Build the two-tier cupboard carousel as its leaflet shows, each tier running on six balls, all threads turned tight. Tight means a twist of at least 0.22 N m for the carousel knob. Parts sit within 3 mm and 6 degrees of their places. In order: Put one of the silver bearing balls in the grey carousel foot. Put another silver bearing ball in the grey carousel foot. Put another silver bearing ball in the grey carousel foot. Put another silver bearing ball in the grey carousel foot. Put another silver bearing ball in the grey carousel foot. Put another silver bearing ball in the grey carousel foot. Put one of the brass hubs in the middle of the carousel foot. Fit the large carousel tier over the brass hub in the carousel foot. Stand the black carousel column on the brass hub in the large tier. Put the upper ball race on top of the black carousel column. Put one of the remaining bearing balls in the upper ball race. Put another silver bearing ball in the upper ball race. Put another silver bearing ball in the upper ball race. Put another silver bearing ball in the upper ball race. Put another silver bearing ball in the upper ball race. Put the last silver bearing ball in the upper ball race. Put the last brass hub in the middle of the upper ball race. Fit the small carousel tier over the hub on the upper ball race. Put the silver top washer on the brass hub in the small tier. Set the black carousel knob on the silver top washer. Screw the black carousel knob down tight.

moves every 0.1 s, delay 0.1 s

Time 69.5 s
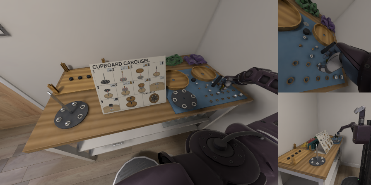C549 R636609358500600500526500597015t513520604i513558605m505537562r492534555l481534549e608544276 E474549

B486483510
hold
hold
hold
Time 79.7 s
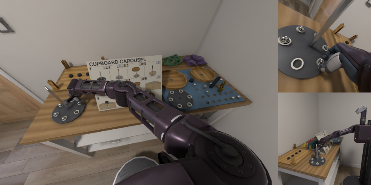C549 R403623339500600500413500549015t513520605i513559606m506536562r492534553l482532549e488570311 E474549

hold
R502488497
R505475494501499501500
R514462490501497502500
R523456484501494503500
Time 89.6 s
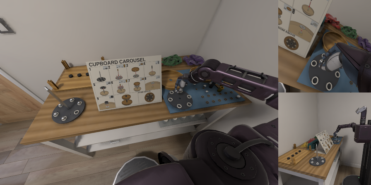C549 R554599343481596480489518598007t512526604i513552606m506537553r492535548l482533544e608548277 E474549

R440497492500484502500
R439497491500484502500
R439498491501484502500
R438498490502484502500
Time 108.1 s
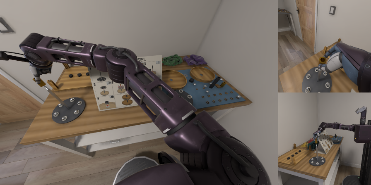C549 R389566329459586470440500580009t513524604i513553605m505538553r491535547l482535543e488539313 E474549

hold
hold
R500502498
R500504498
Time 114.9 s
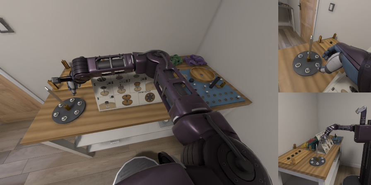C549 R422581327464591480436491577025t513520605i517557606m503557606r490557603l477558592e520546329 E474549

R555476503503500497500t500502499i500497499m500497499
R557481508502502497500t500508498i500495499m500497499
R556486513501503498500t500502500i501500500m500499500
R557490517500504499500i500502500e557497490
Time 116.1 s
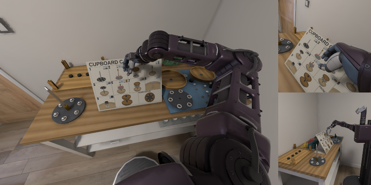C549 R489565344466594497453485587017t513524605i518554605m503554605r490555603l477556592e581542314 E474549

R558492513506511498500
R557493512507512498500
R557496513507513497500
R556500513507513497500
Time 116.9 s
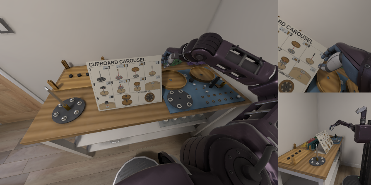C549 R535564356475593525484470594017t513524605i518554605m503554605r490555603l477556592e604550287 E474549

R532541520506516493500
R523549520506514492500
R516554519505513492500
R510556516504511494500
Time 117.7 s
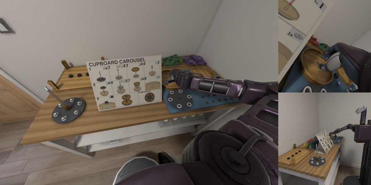C549 R554602370503591542509458590017t513524605i518554605m503554605r490555603l477556592e603553290 E474549

R499528501
R499518500
R499509499
R499504499
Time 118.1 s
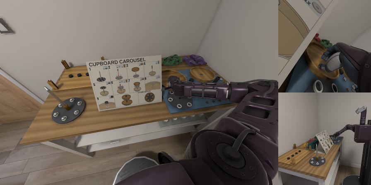C549 R555614372505590543511457590017t513524605i518554605m503554605r490555603l477556592e599555295 E474549

hold
hold
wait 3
R498499500
hold
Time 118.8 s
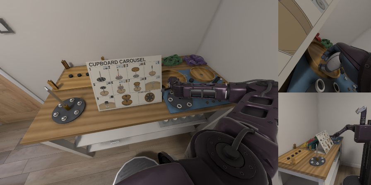C549 R555615372505590542511457590017t513524605i518554605m503554605r490555603l477556592e599555296 E474549

hold
hold
R499507499
R500514499499501500500
R500518500
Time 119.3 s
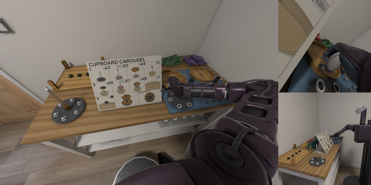C549 R554617372505590542511457590017t513524605i518554605m503554605r490555603l477556592e598556297 E474549

R499517500t500505500i500495500m500495500r500494500l500494500
R499512500
R499508499t500505500i500495500m500495500r500494500l500494500
Rt500505500i500495500m500495500r500494499l500494500
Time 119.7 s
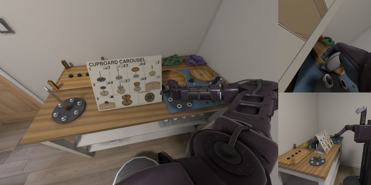C549 R555623372506591542512458590010t513528605i518550605m503550605r490550603l476551592e597558299 E474549

R499501499t500505500i500498500m500495500r500494500l500494500
Rt500505500i500500499m500495500r500494500l501495500
Ri500500499m500495500
Rt501512495i499491497m500498498r500497500l500497500
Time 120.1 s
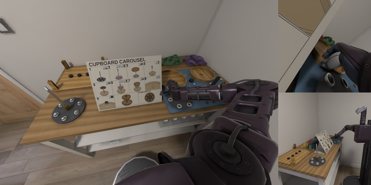C549 R555623372506591542512458590003t513532605i518549606m503546605r489544603l476545592e597558299 E474549

Rt503524488i499483494m500495496
Rt504532480i498478491m501492494
Rt504530482r500498499l501498499
Ri497479490m501491495r501493497l501497499
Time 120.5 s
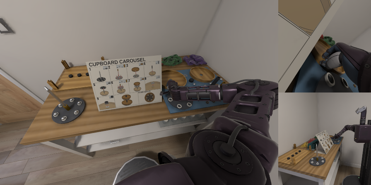C549 R555624372506591541512458590000t514535604i519548606m503545605r489542603l477543592e597558299 E474549

R499497499501500500500t502529483
R499495499503500500500
R499491499505500500500r501496498
R499488499506500499500
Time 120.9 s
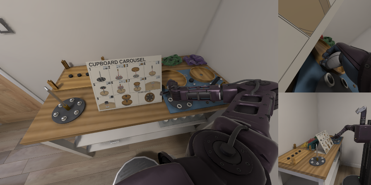C549 R555623372506590543512457590000t515536604i519548606m504544604r489540602l477542592e597558299 E474549

R500483499505500499500
R500478499505500499500
R499470504504499500500
R498461513503498500500
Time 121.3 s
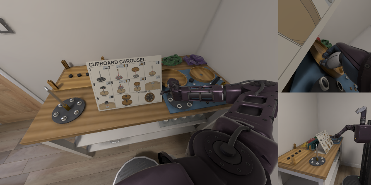C549 R555617372506587548511451587000t515536604i518548606m504544605r489541603l477541592e598557297 E474549

R498456524501496500500
R498453532501494499500
R496452536501492499500t500529483i498478489l501500500
R494451537502491499500
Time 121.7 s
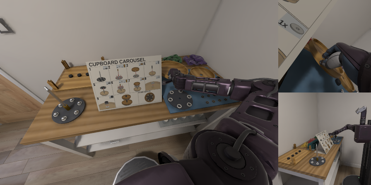C549 R554601380504587549507450587000t515535604i518548606m504544605r489541603l477541592e600554295 E474549

R490452536502489500500
R488451536501488500500
R484451531501486500500
R479450527501483499500
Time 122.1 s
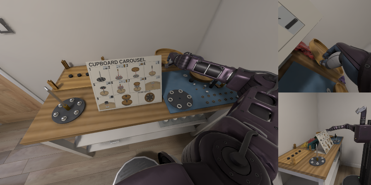C549 R550580397495587549493451587000t514536604i517548606m504545605r489541603l478541592e594551302 E474549

R473452518502481499500
R469456509502480500500e485485514
R466463499502479500500t499528483r502495497l499500500e488485511
R464468491502479500500
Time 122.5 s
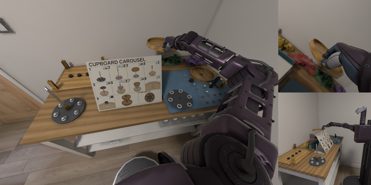C549 R541564403484587547473451583000t514536604i517548606m504545605r489541603l478541592e590548307 E474549

R462473484502479500500
R461476480501479500500t499528484m500492496r501494497
R460480477501479500500
R459483474501479500500
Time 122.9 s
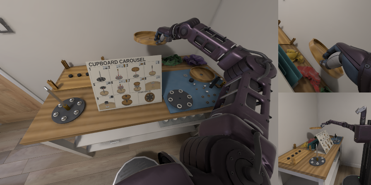C549 R525553399471586541451450571000t514536603i517548606m504545605r490541602l477541592e586544311 E474549

R457485470501479500500l501500499
R456487468500480500500
R455489467500479500500e489496508
R454490466500479500500e487496509
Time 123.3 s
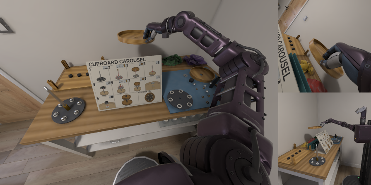C549 R509547388461587532433450554000t514535603i517548606m504544605r490541602l478541591e582542314 E474549

R453491465501479501500t498528484l499501500e485496510
R452492464501479501500e481497512
R451493467501479501500e476497514
R449494469500480501500
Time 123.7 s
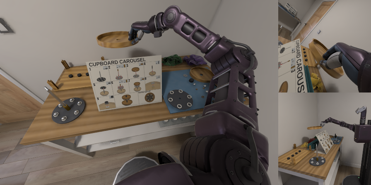C549 R490544374454587519420450533000t514535603i517548606m504544605r490541602l478542591e575540318 E474549

R446496472500482501500
R445498476500484500500
R444499477501489501500
R445498473500494501500e467491509
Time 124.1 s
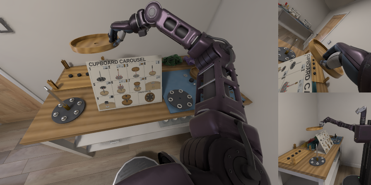C549 R466542362451587505414451510000t514535603i517548606m504544605r490541603l477542591e558539326 E474549

R448496467t497527484
R452494462
R455495459501500501500
R457496457e476478498
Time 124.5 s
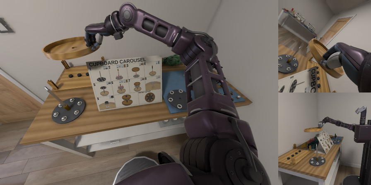C549 R448542351451587503413451507000t514535603i517548606m504544605r490541603l477542591e549535327 E474549

R458499456501501501500
R459502455
R460510455
R463519458
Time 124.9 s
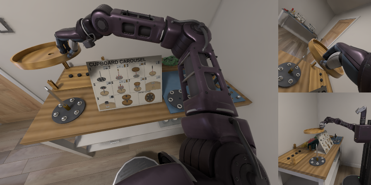C549 R431542334451587504413451507000t513535603i517548606m504544605r490541603l477542591e538526326 E474549

R469528464
R477535473
R485538481500501501500
R491535489
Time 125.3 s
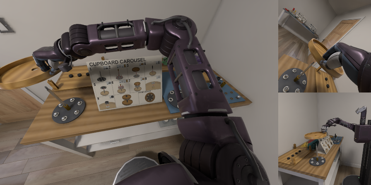C549 R418553320451587504413451507000t513535603i517548606m504544605r490541603l477542591e527525325 E474549

R496528494t497527485i499478489r501493496
R499521497
R500514498501500502500
Ri498479490r502494497
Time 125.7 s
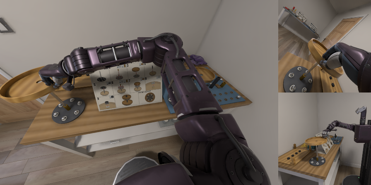C549 R416566317451587505413450508000t513535604i518548606m504544605r489541603l477542591e523536328 E474549

hold
hold
Rr502492495
hold
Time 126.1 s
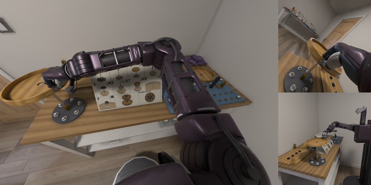C549 R416567317450586505414450508000t513535604i518548606m504545605r489542603l477542591e523537328 E474549

R500499498500500501500
hold
hold
hold
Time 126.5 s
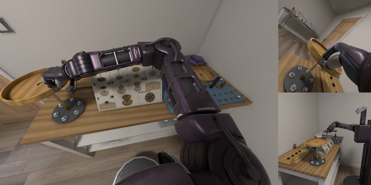C549 R416567317450586505414449508000t513535604i518548606m504545605r490542603l477542591e523538328 E474549

R500502499502500502500
R499505500504500503500
R499509501504500504500t496527486
R499512501504500504500e501516502
R499519500e501519502
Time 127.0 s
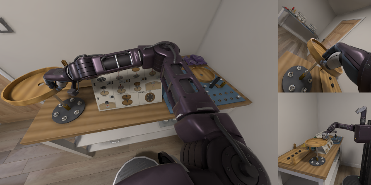C549 R416569318447584508416446506000t513535604i518548606m504545605r490542603l477542591e524543329 E474549

R500526499e501525502
R500533498
R500538499
R500539499
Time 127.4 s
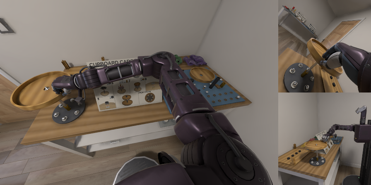C549 R416580318446584509416445505000t513535604i518548606m504545605r490542603l477542591e524551330 E474549

R500537498
R500534498
R499531498
R499528499
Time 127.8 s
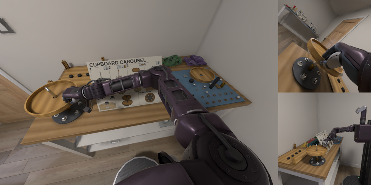C549 R416595318446584509416445505000t513535604i518548606m504545605r490542603l477542591e524565328 E474549

R500526498
R501522499
R500519499
R500516499
